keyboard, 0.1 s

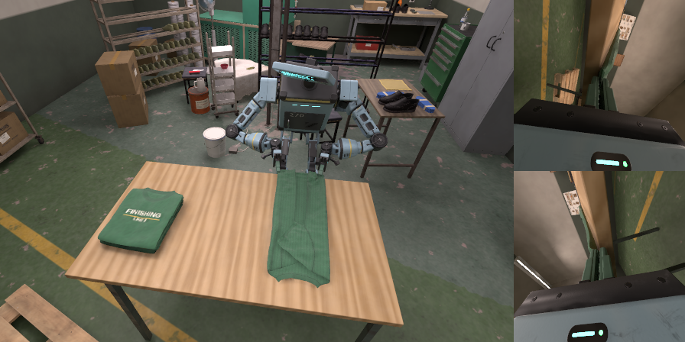R 134 1040 1215, 3 19 -98, 0 98 19, 5. L 375 1036 1184, -32 18 -93, -5 -98 -17, 5. Base. Camera 1045, 1 65 76, 100 -1 0

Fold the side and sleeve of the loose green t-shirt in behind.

R> z2 L> d1 r1 z15
